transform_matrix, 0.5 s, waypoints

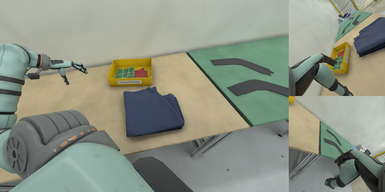R 425 -263 203, 14 3 -99, 96 25 14, 50, tips 13 8 105, 18 71 106, 3 70 105. L 166 601 211, 14 -1 -99, -98 11 -14, 81, tips 13 11 103, 18 -87 105, 3 -89 106. Base. Head 43 46. Camera 100 56 541, 44 48 -76, 68 -73 -7
right matrix: -0.248 0.959 0.137 0.425 0.969 0.245 0.035 -0.263 -0.001 0.142 -0.990 0.203; gripper: 0.050; thumb: 0.013 0.008 0.105; index: 0.018 0.071 0.106; middle: 0.003 0.070 0.105
left matrix: -0.109 -0.984 0.138 0.166 -0.994 0.108 -0.014 0.601 -0.001 -0.139 -0.990 0.211; gripper: 0.081; thumb: 0.013 0.011 0.103; index: 0.018 -0.087 0.105; middle: 0.003 -0.089 0.106
base: 0.000 0.000 0.000
head: 0.749 0.798

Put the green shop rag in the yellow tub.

done
